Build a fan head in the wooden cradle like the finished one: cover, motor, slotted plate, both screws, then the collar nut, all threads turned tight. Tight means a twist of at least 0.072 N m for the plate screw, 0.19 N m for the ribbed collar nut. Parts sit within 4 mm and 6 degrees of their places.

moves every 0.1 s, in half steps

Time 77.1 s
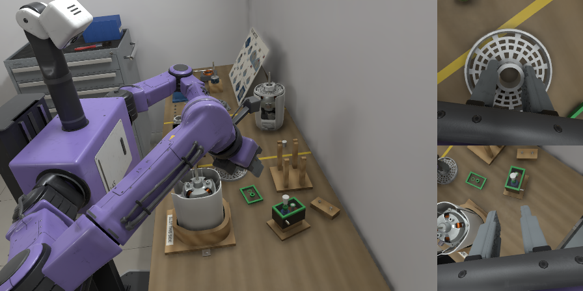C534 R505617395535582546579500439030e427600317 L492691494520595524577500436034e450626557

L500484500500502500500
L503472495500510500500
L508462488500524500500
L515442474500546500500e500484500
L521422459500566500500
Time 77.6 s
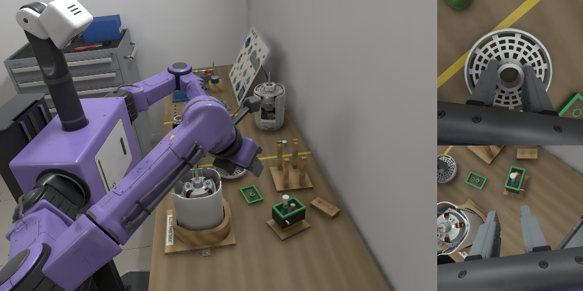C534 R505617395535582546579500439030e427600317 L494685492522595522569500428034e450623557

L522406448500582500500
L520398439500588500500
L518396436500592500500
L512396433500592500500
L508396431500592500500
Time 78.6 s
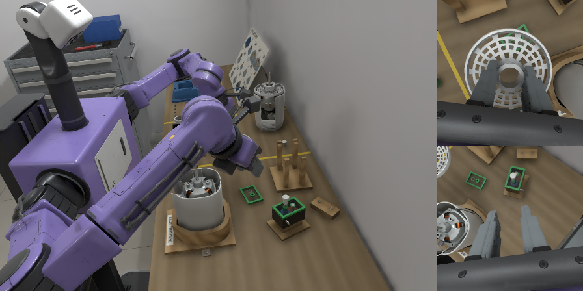C534 R505617395535582546579500439030e427600317 L497644465527595486452501412034e455609551

L469410419498592501500
L463414417500592500500
L454422413499592498500
L446428412499592498500
L438438412498594501500
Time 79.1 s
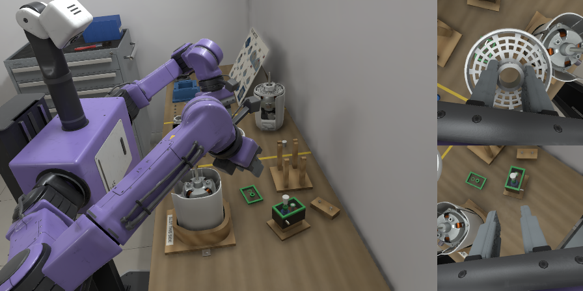C534 R505617395535582546579500439030e427600317 L489627448513595472409500459034e461601540

L431448409498594501500
L425464409498592501500
L422478411500590500500
L428498422500582500500
L439518436500570500500
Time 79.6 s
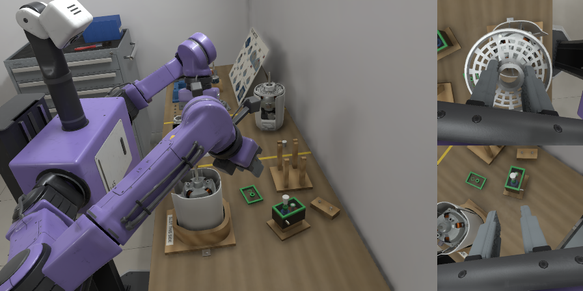C534 R505617395535582546579500439030e427600317 L474620430493595471402500522034e467595525

L462550456498546501500
L479576478498524501500
L495592494e518554506
L498594501
L500578503
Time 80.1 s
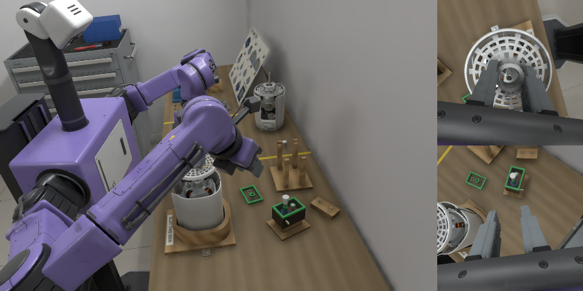C534 R505617395535582546579500439030e427600317 L469632425487595472409499542034e471602521

L498560501
L500534500
L500516500
hold
hold
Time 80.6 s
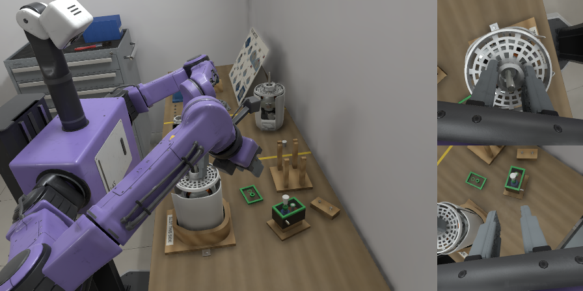C534 R505617395535582546579500439030e427600317 L469642425487595472409500542034e472606522

hold
L500506500
L501514502
L501520502
L501522502
L502520499499500498500
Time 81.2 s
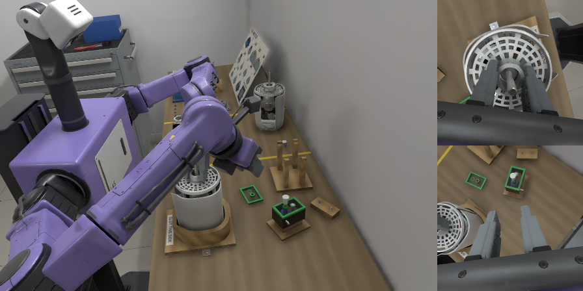C534 R505617395535582546579500439030e427600317 L469644425487595472409500542034e472608523

L500520500
hold
hold
hold
L500500500
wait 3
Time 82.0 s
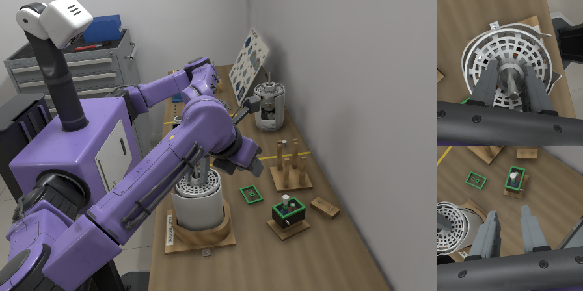C534 R505617395535582546579500439030e427600317 L470646425487595471409500542034e472609523

L500500500500500500530
hold
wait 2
L500498500
L501480502500498500500
L506456508500494500500
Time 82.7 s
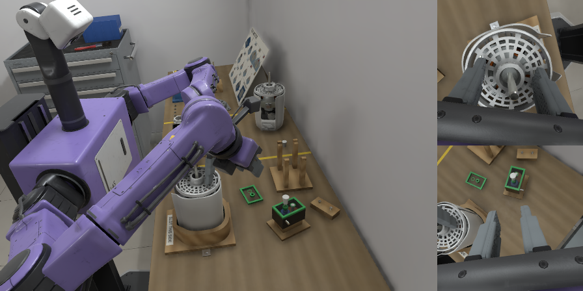C534 R505617395535582546579500439030e427600317 L470646425487595471409500541064e472609523

L535446530503480500500
L571454558506462501500
L607474583507446499500
L624492594507436499500
L631506597507434499500
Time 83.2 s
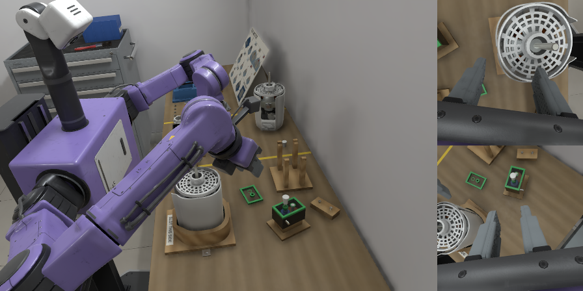C534 R505616395535582546579500439030e427600317 L481638434493596472402499521064e468605531

L633514595504432499500
L630520592503434497500
L626524590502436499500
L613524583500442497500
L597522573500450497500
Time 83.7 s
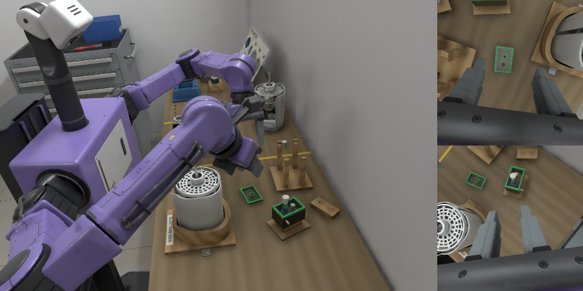C534 R505617395535582546579500439030e427600317 L510642454507596474404499472064e464607539

L573516557500462497500
L550510542500474497500
L529504526499484498500
hold
hold
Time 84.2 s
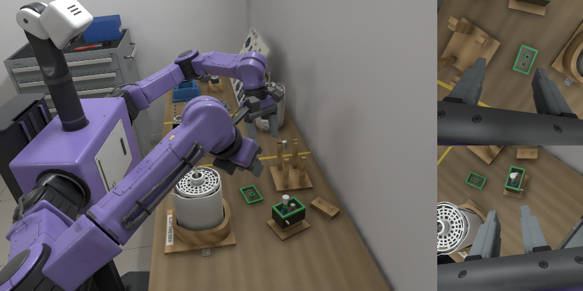C534 R505617395535582546579500439030e427600317 L520644463513596475411500454064e462608541

hold
hold
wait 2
B500500494
B500500482
L500500497 B500500466
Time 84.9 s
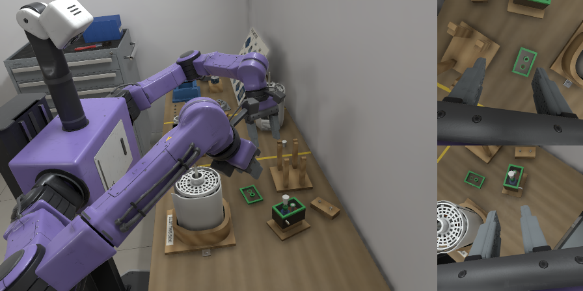C534 R504617392536582545578500437030e425600316 L521644460512596475410500456064e464608540

R499500496 B500500451
R498500494 B500500438
L499500496 B500500428
B499500422
B499500420
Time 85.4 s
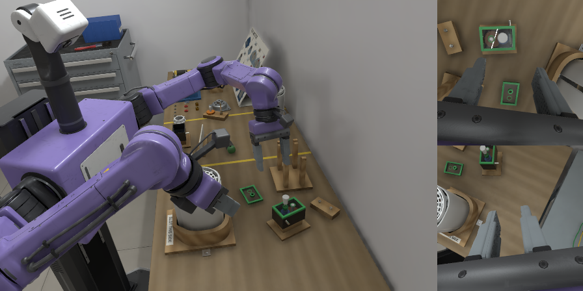C534 R492617368544582537564500423030e398600310 L522644431507596473403500475064e483608520

L499500498 B500500421
B500500426
R500500500 B500500434
L501500502 B500500445
B500500458
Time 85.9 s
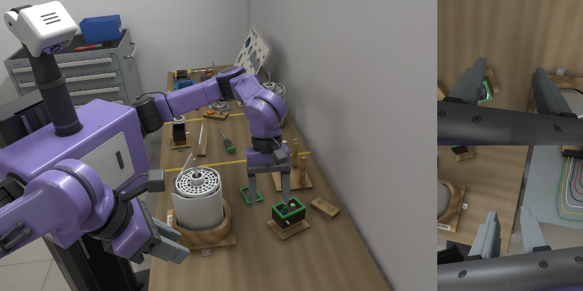C534 R469617342552582524542500409030e366600310 L515644395500596472400500500064e500608493

R503500503 L501500504 B500500473
L501500504 B500500488
R504500505 L502500506
hold
hold
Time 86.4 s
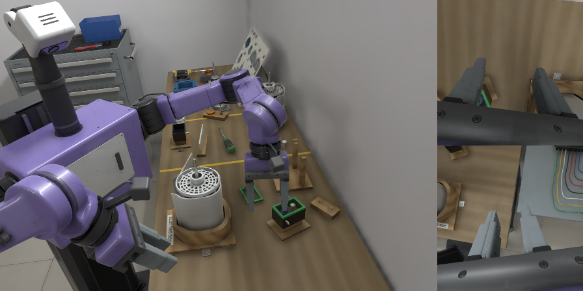C534 R466617340553582522539500408030e359600311 L513644391499596472400500504064e502608488

hold
hold
hold
L504502505500500500497
L521508519503496500500
